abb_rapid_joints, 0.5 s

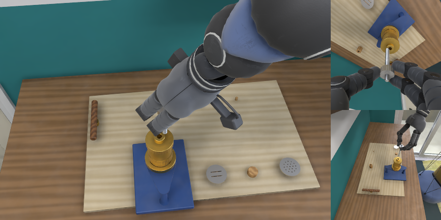R joints 135 32 -111 122 -66 7 75, 726 -64 1094, 44 11 -89, -27 96 -1, 18, tips 0 -21 176, 15 21 178, -15 19 178. Torso joints 548. Camera 424 88 1551, 53 -26 -81, -46 -89 -1
MoveAbsJ [135.1,32.1,-111.0,122.4,-66.3,7.2,74.9], vmax, fine, tool0;
g_MoveTo 18.3;
Set_thumb [0.0,-21.0,176.2];
Set_index [15.2,20.7,178.2];
Set_middle [-15.2,19.0,178.2];
Set_torso [548.2];

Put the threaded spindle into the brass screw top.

MoveAbsJ [134.2,31.3,-111.0,121.9,-66.1,6.5,75.1], vmax, fine, tool0;
g_MoveTo 3.5;
Set_thumb [0.0,-12.4,173.3];
Set_index [15.2,13.8,176.1];
Set_middle [-15.2,12.2,176.1];
